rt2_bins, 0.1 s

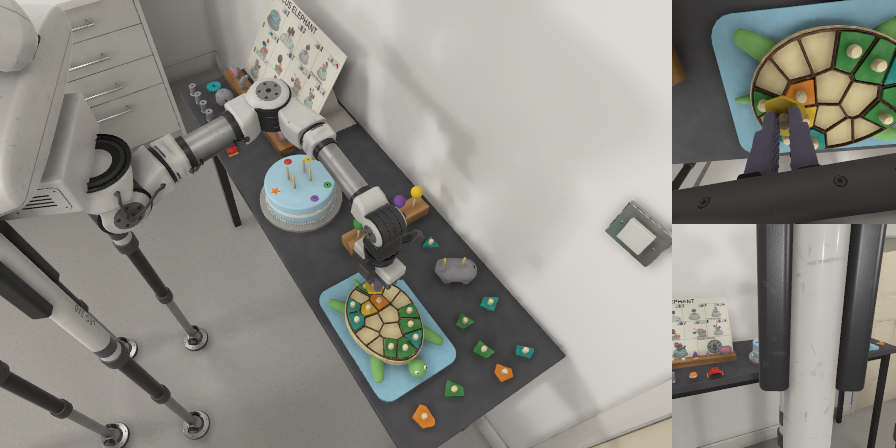R 733 -133 885, -1 -1 -100, 49 -87 0, 11. Base. Camera 567 -597 1828, 9 56 -83, 99 -16 0

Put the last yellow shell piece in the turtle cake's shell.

0 133 118 122 128 129 130 255 128 128 128
